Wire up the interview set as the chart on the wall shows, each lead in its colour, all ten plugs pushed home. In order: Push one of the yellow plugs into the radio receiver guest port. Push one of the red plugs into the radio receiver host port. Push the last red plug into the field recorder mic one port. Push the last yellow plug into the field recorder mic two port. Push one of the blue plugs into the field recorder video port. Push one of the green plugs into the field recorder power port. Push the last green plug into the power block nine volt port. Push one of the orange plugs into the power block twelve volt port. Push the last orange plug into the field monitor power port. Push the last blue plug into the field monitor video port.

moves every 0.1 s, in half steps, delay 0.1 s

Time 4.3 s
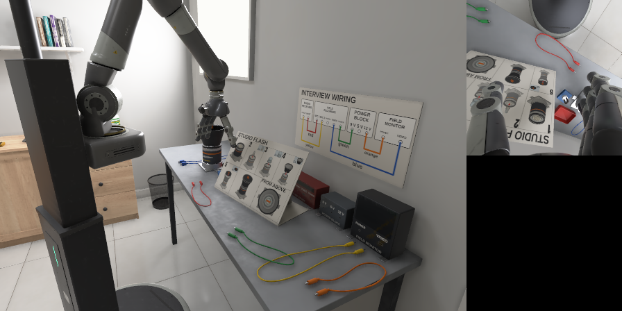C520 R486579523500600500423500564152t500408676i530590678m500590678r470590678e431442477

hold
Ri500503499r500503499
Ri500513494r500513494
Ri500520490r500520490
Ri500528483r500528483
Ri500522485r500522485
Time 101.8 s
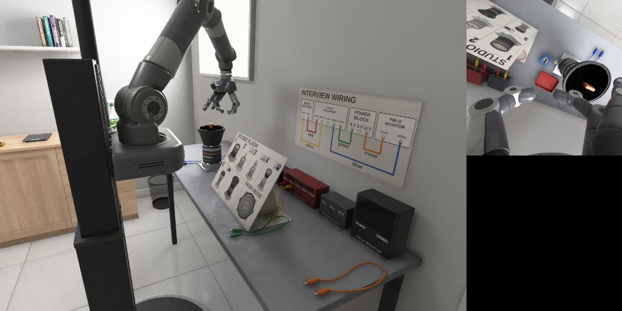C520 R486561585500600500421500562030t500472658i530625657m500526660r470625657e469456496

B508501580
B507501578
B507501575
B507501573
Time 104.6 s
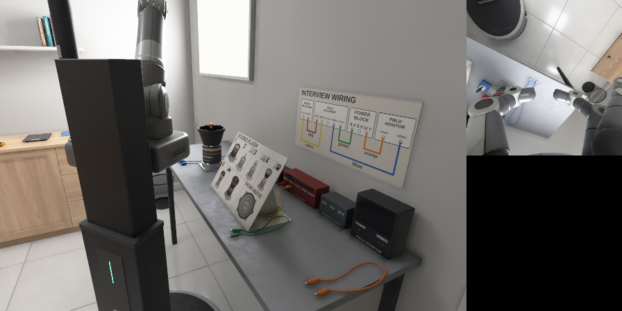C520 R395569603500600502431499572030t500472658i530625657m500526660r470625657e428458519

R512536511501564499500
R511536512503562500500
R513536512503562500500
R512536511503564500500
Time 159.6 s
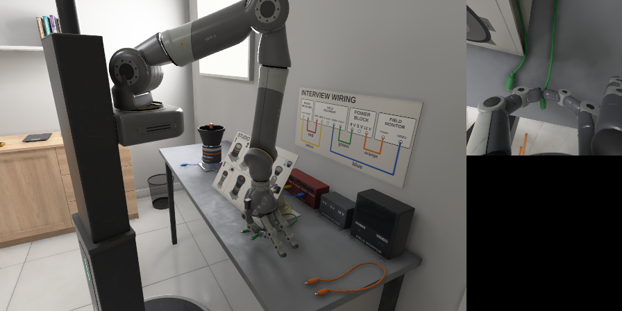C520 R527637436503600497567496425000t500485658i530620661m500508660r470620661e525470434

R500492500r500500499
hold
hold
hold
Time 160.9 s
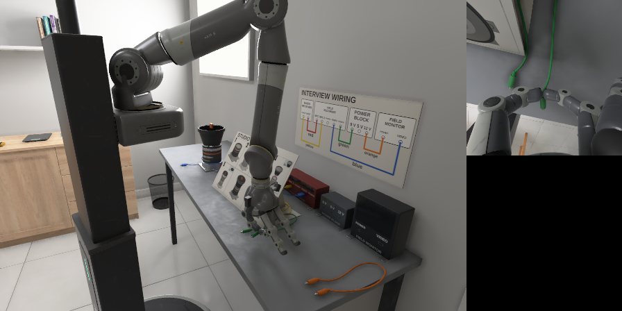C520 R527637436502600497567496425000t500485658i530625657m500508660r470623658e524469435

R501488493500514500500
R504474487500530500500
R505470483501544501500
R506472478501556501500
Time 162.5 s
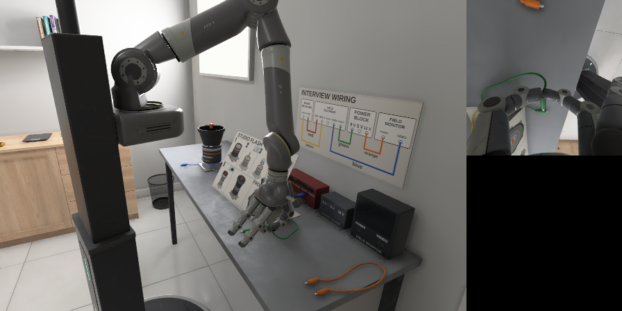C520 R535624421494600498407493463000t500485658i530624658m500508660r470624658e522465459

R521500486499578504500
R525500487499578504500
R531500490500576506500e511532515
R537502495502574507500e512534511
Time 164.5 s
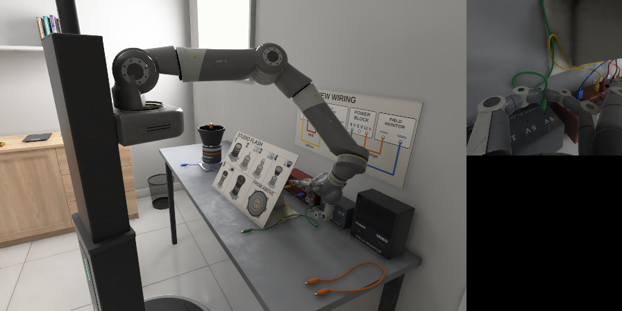C520 R578633474474587542469451582000t500485658i530624658m500508660r470624658e530502468

R481514572503500500500
R489514552
R495510533
R498504514
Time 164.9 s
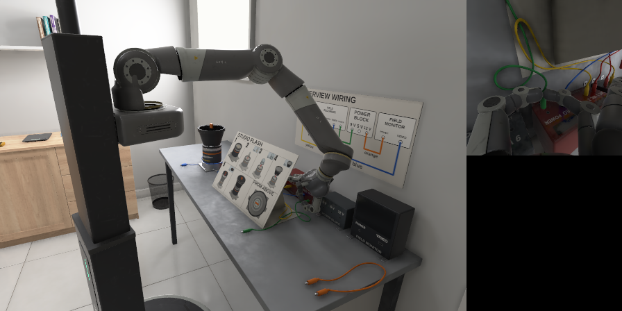C520 R574636489474586543469450581000t500485658i530624658m500508660r470624658e528503474

hold
hold
hold
hold
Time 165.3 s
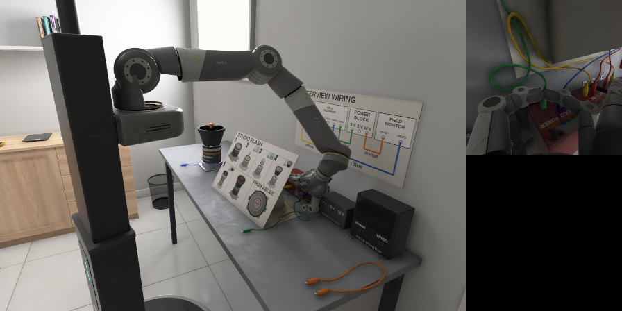C520 R574636490474586544469450581000t500485658i530624658m500508660r470624658e528503474

R504498504499500501500
R507498507497500503500
R507498507
R507500504
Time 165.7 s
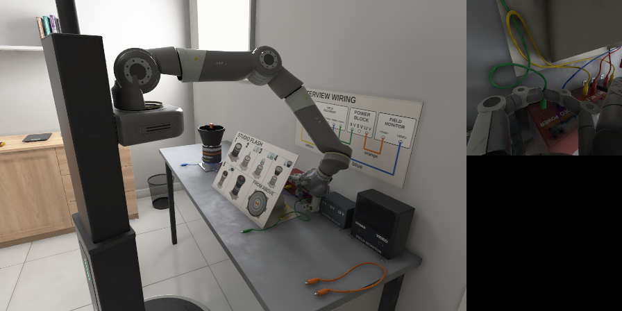C520 R575636491473586543470450581000t500485658i530624658m500508660r470624658e528504474

R509500502
R509500502
R507500504
R507500504
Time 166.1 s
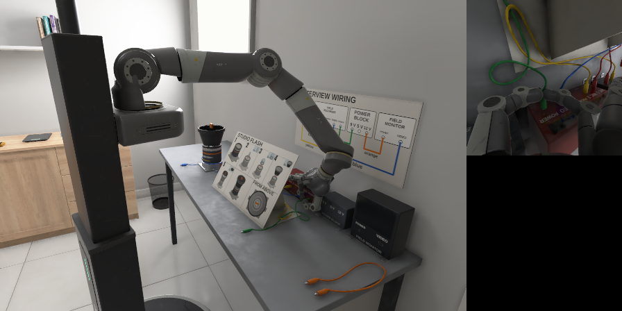C520 R577636491473586542470450581000t500485658i530624658m500508660r470624658e528506474

R507498504i500504496r500503497
hold
hold
R507498507r500503497
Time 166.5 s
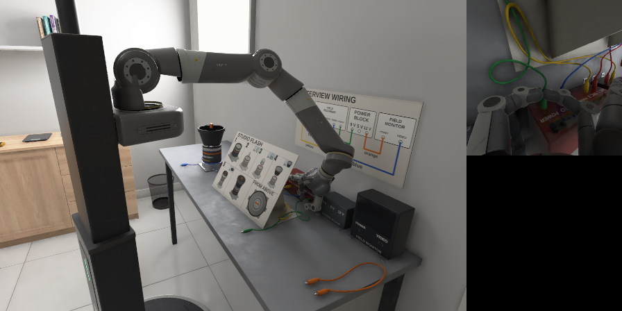C520 R577636491473586542470450581000t500485658i530625657m500508660r470624657e528506474

R512498508
R515498508
R515498508
R518498510
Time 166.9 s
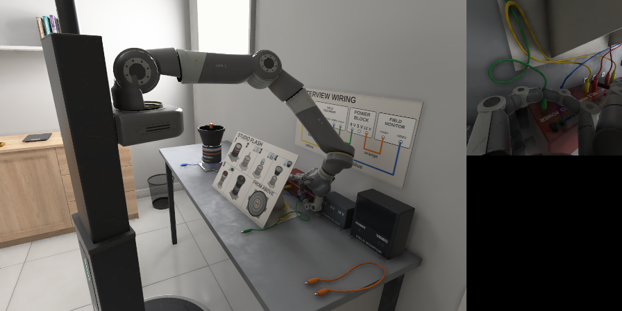C520 R578636491472586542470450582000t500485658i530625657m500508660r470625657e528507473

R520496510
R520496510
R519496509
R519496509501502499500
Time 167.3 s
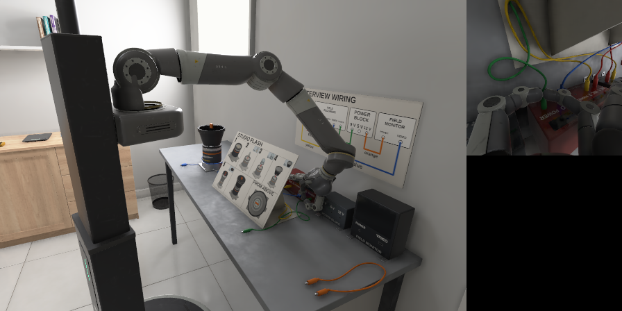C520 R579636492472586542470450581000t500485658i530625657m500508660r470625657e528508473

hold
hold
R510496507t500502499i500501499m500497499r500501499
R503496503t500501500i500501500m500499500r500501500
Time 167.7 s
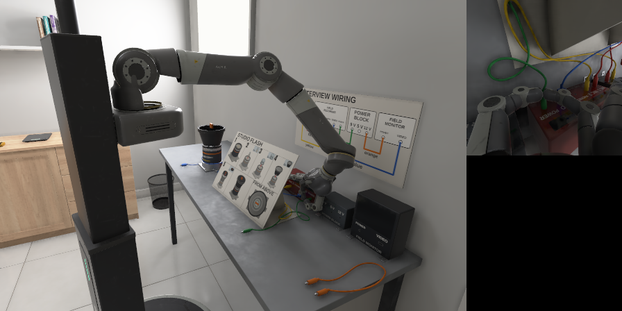C520 R579636492473586543470450581000t500485658i530625657m500508660r470625657e528507473

R501498501t500498500m500502500
Rt500497500m500503500
Rt500495500i500499501m500505500r500501500
R503496500t500492500m500511500
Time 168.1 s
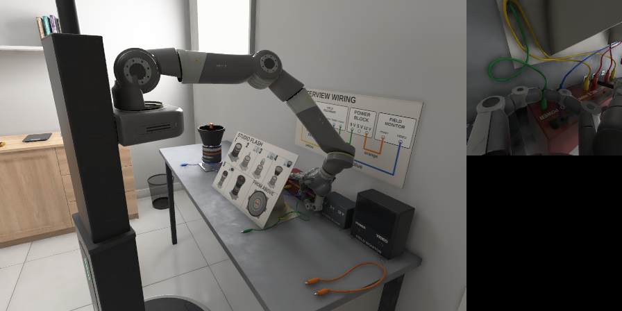C520 R579636492473586543470450581004t500482658i530625657m500510660r470625656e528507473

R502484491t500492500i500500501m500515500
R500470479499504499500t500495500m500511500
R502460459496512499500m500505500
R507458439494522497500m500500499
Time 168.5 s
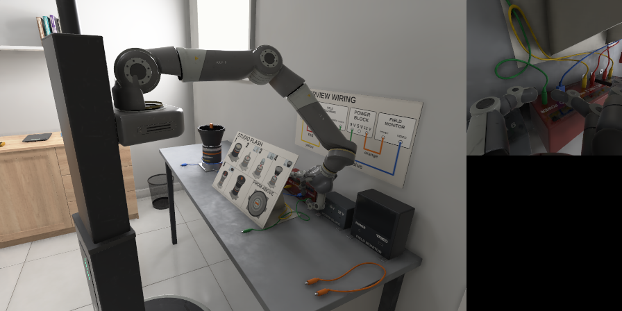C520 R579630487476587543473452583024t500476658i530624658m500523660r470625657e528500473

R510460415490536496500i500501499m500499500
R505462402487550496500
R491468403486562498500i500502498
R474476415486570498500
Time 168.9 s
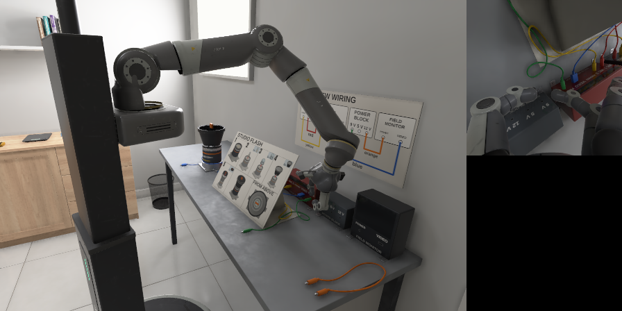C520 R580622467494591541506460591024t500475658i530623659m500522660r470625657e527485470

R460482431484572499500
R449486449487570502500
R441492461489570503500
R437494468489572506500
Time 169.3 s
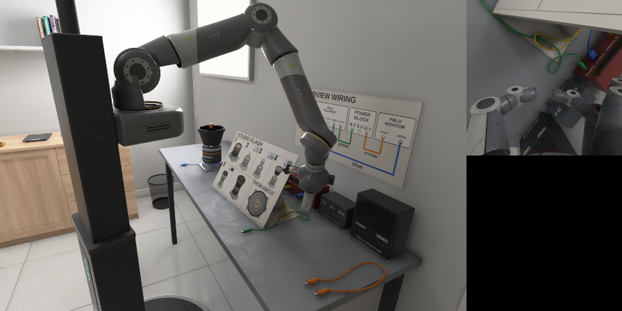C520 R570619454513595530555468577024t500475658i530623659m500522660r470625657e522471472

R434496475490572508500
R431498481492570506500
R433500485492570506500i500503497
R434502489493572507500e478476521
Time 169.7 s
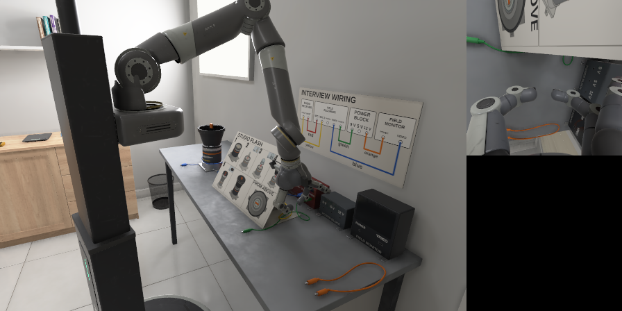C520 R555619449521597514590475537024t500475658i530623659m500522660r470625657e516463475

R437504492495572509500e483482519
R439506496498570509500e486484512
R440508497499570510500e490486502
R443508500499570510500e494486492
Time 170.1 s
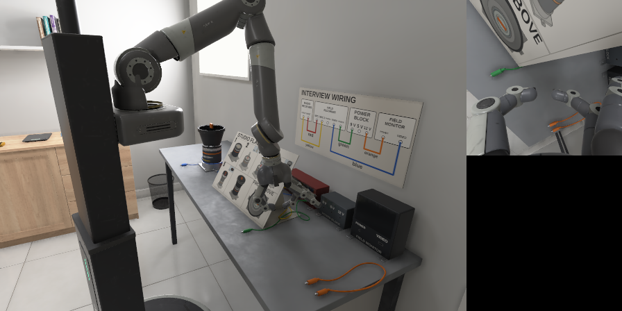C520 R541620447518598500597482483024t500475658i530622659m500522660r470625657e513459478

R449510503500570508500
R452514505500570508500
R455516508503570508500
R458518511506572508500
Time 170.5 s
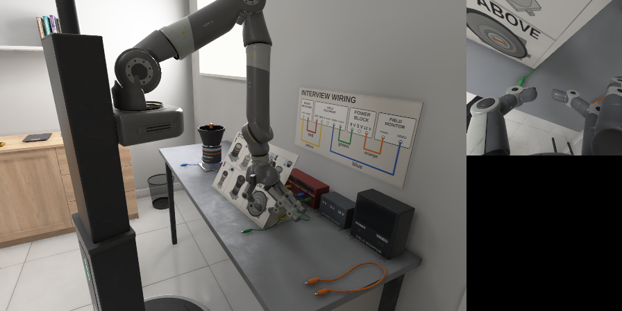C520 R530623448510599493573488433024t500475658i530622659m500522660r470625657e514458474

R462522512506570508500
R465528512505568507500
R472534513506560505500
R475538513507550504500
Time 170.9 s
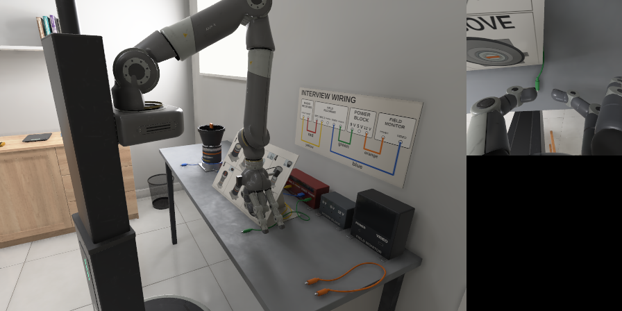C520 R522629451502600494530494405024t500475658i530622659m500522660r470625657e519462467

R483540507506534503500
R492538503503520500500
R497522503
R499506501500502500500e502506507
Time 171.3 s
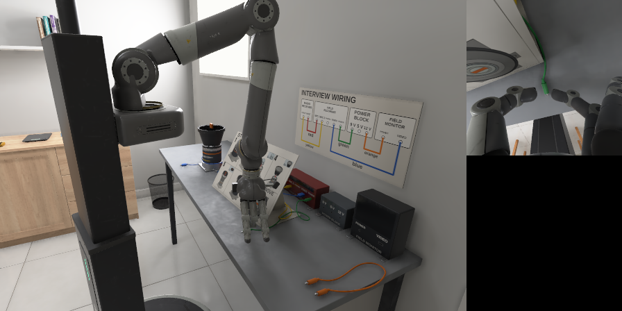C520 R519637452500600496512496401024t500475658i530622659m500522660r470625657e523469465

R500498500500500500500e499500504
Re499500501
hold
R500500500
R500502500
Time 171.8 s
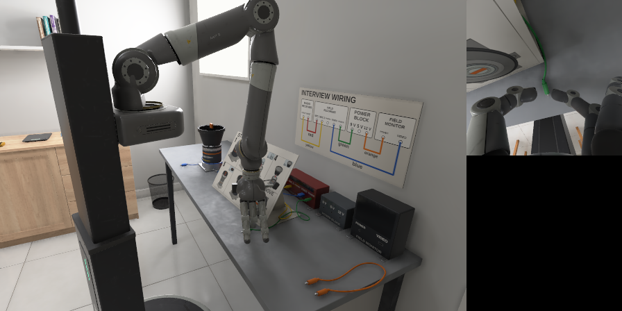C520 R519636452500600496512496401024t500475658i530622659m500522660r470625657e522469465

R506510500
R513520501
R510530501
R504534501
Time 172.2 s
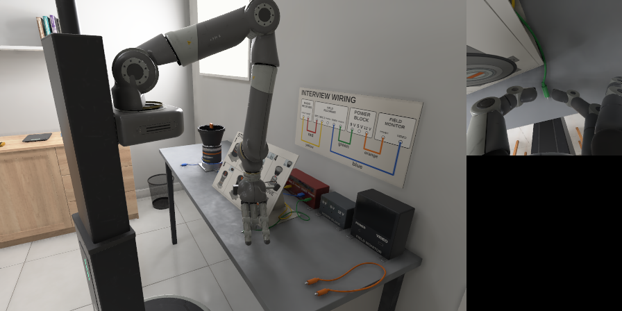C520 R521640452500600496512496401024t500475658i530622659m500522660r470625657e524473465

R503528500
R500520500
R499510499
R500502500
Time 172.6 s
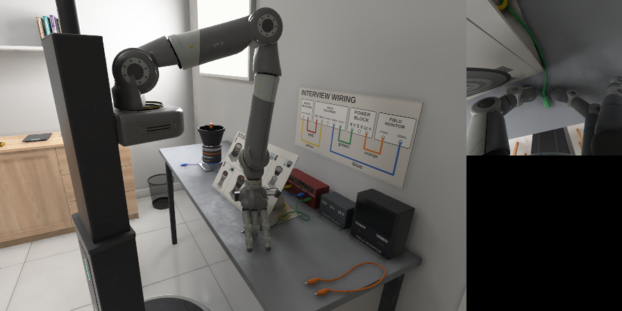C520 R521645452500600496512496401024t500475658i530622659m500522660r470625657e526478466

hold
hold
Rt500505500i500502498m500495500
hold
Rm500495500
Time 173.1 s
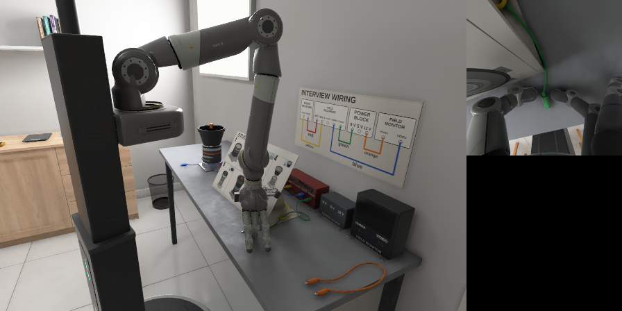C520 R522645452500600496512496401017t500478658i530622660m500519660r470625657e526478466

Rt500503500m500495500
Rt500503500m500495500
Rt500503500m500495500
Rt500504500m500495500
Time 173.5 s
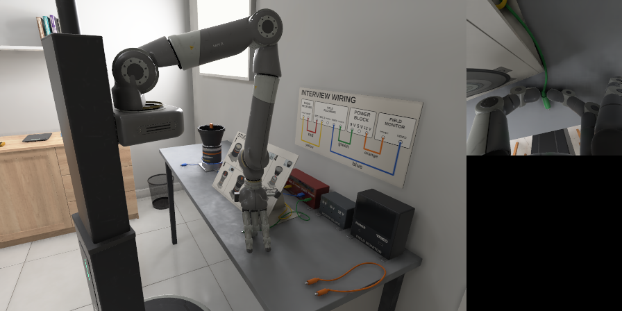C520 R522645452500600496512496401009t500482658i530621660m500514660r470625657e526478466

Rt500504500m500495500
Rt500504500m500495500
Rt500501499m500496498r500499501
Rt500509495i500500499m500485491r500494505
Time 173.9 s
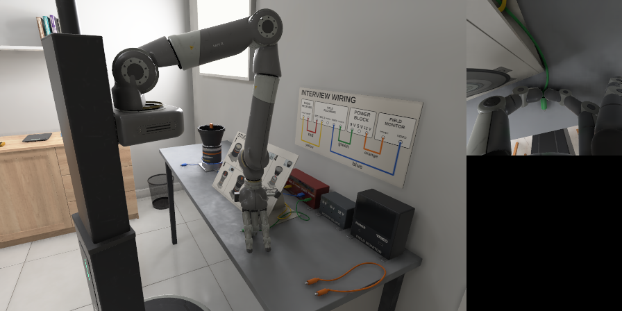C520 R522645452500600496512496401002t500485658i530621660m500510661r470625657e526478466

Rt500506496i500498502m500489493r500493506
Rt500504498m500494497r500492506
Rt500503499m500496498r500495504
R500496500
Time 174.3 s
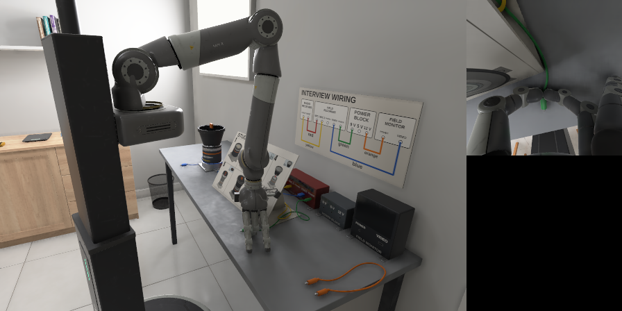C520 R522645452500600496512496401000t500485657i530618663m500508660r470616664e526478466

R500490500i500502498r500500501
R500484500
R500478500r500501499
R500474500r500502498
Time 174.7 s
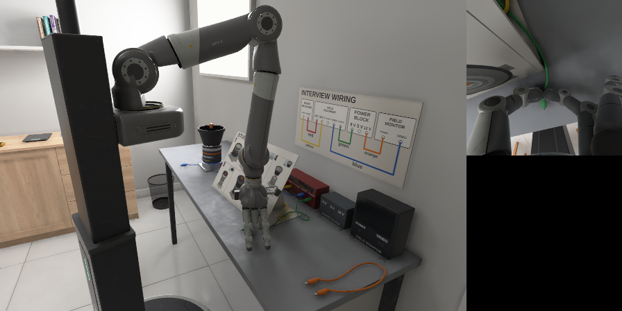C520 R522642452500600496512496401000t500486658i530616664m500508660r470616664e525475465

R500472500
R499478499r500500499
R500486500
R500492500
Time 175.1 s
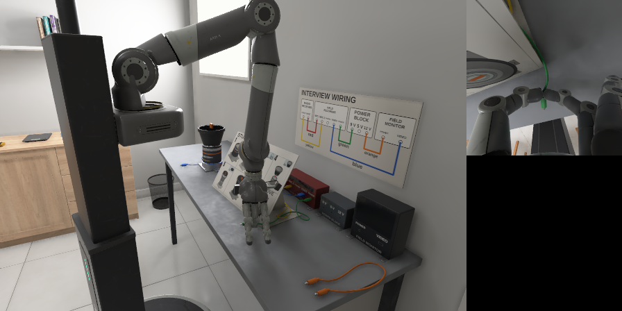C520 R521637452500600496512496401000t500486658i530616664m500508660r470617663e523470464

hold
hold
hold
Ri500506495r500504497
Rr500506495
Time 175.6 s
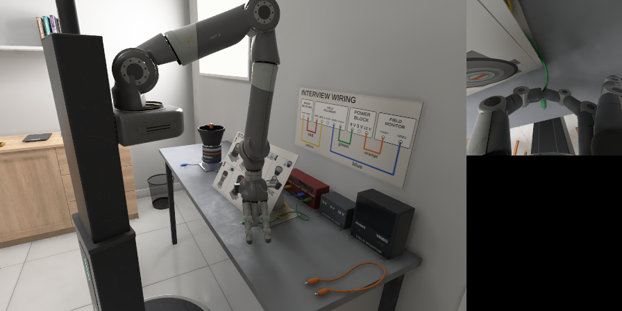C520 R522637452500600496512496401000t500486658i530617664m500508660r470617662e523469464

Ri500506495r500506496
Ri500506495r500504497
Ri500506495r500503497
Ri500505495r500503497
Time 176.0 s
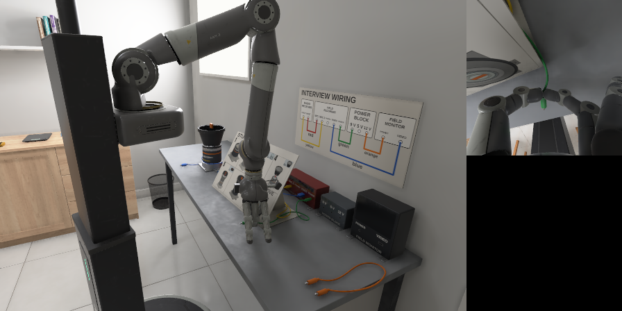C520 R522637452500600496512496401000t500486658i530623658m500508660r470623658e523469464

hold
hold
hold
R501484499500490500500
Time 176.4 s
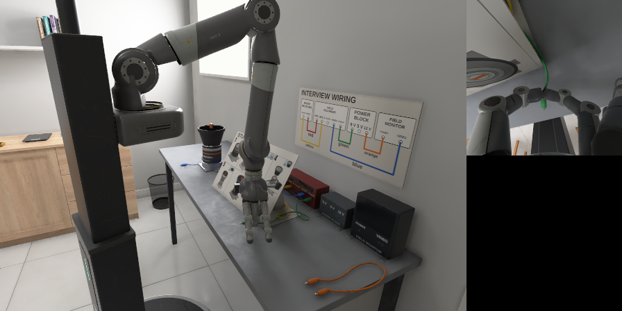C520 R522637452500600496512496401000t500486658i530626655m500508660r470626655e523469464

R504468496499478499500
R508466494496464499500
R512470492494450497500
R519474490493438496500e478482545
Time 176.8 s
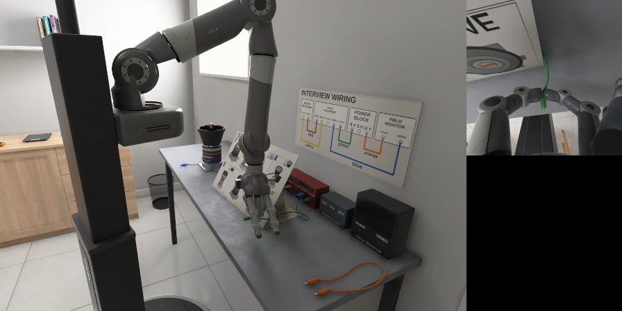C520 R523630450503600494538493408000t500486657i530626655m500508660r470626655e519463467

R523478489493432496500e477490555
R526482489493430493500e478500561
R532486488494428492500e479508562
R536488490494430492500
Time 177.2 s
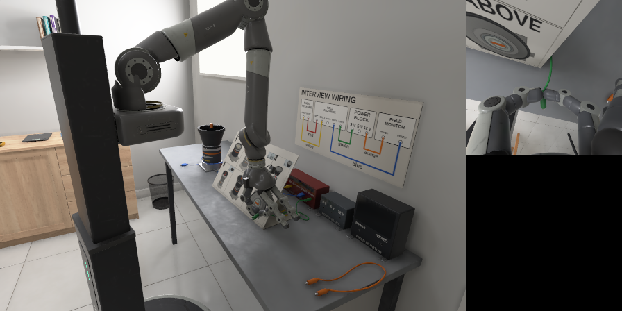C520 R530625448511599493581487442000t500486657i530626655m500508660r470626655e514462479

R543490491495430490500
R553490492498430487500
R561492493498430487500e497532533
R569494498499430486500e504534522
